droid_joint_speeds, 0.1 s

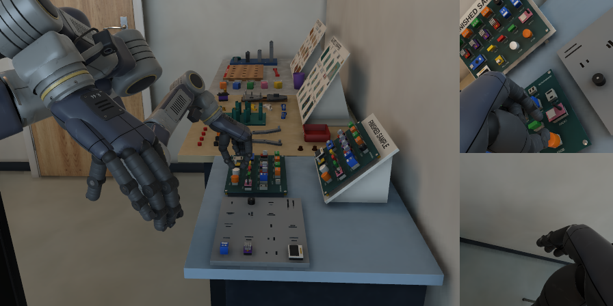R joints -46 100 52 127 -88 -97 -62, 369 -291 1098, 0 0 -100, 94 -34 0, 96, tips 15 -12 123, 21 106 124, 4 106 125, -13 107 122, -28 104 102. L joints -35 55 91 118 -21 -92 -72, 431 334 873, 4 3 -100, -100 -4 -4, 3, tips 16 -33 123, 16 -60 124, 6 -43 74, -10 -40 66, -21 -39 59. Torso joints 541. Base. Camera 546 -759 1355, -11 92 -38, 99 11 -3

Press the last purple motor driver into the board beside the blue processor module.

[0.00, -0.01, 0.00, 0.00, 0.01, 0.00, 0.00, 0.00, 0.000, 0.000, 0.000, 0.000, 0.000, 0.000, 0.000, 0.000, 0.000, 0.000, 0.000, 0.000, 0.000, 0.000, 0.000, -0.96, 0.14, 0.15, 0.16, -0.27, 0.44, 0.55, 0.97, -0.007, 0.092, 0.036, -0.012, -0.097, 0.035, -0.005, 0.000, 0.018, 0.000, -0.001, 0.013, -0.006, -0.001, 0.013, 0.002, 0.000, 0.000, 0.00]
